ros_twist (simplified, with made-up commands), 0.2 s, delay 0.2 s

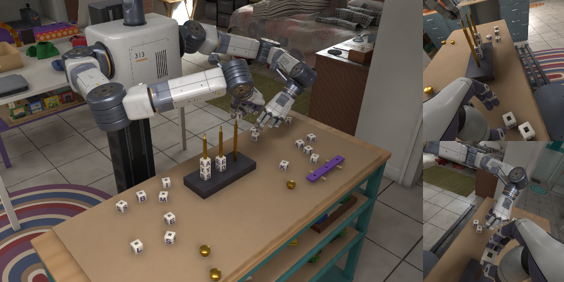R 488 60 1027, -40 0 -92, -2 100 1, 19, tips 16 30 124, 24 64 125, 6 63 125, -10 43 56, -22 42 51. L 422 260 884, -39 -11 -91, -27 96 0, 35, tips 15 -22 124, 24 -72 125, 7 -72 125, -10 -41 65, -21 -40 59. Base. Camera 1189 -668 1564, -63 56 -53, 67 74 -1

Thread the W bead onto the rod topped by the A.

right_twist: {linear: {x: -0.004, y: 0.000, z: -0.063}, angular: {x: 0.00, y: 0.00, z: 0.00}}
right_gripper: {position: 0.004}
right_thumb: {thumb_x: 0.000, thumb_y: 0.000, thumb_z: 0.000}
right_index: {index_x: 0.000, index_y: 0.000, index_z: 0.000}
right_middle: {middle_x: 0.000, middle_y: 0.000, middle_z: 0.000}
right_ring: {ring_x: 0.000, ring_y: 0.000, ring_z: 0.000}
right_little: {little_x: 0.000, little_y: 0.000, little_z: 0.000}
left_twist: {linear: {x: 0.000, y: 0.001, z: -0.005}, angular: {x: 0.00, y: 0.00, z: 0.00}}
left_gripper: {position: 0.035}
left_thumb: {thumb_x: 0.000, thumb_y: 0.000, thumb_z: 0.000}
left_index: {index_x: 0.000, index_y: 0.000, index_z: 0.000}
left_middle: {middle_x: 0.000, middle_y: 0.000, middle_z: 0.000}
left_ring: {ring_x: 0.000, ring_y: 0.000, ring_z: 0.000}
left_little: {little_x: 0.000, little_y: 0.000, little_z: 0.000}
cmd_vel: {linear: {x: 0.000, y: 0.000}, angular: {z: 0.00}}
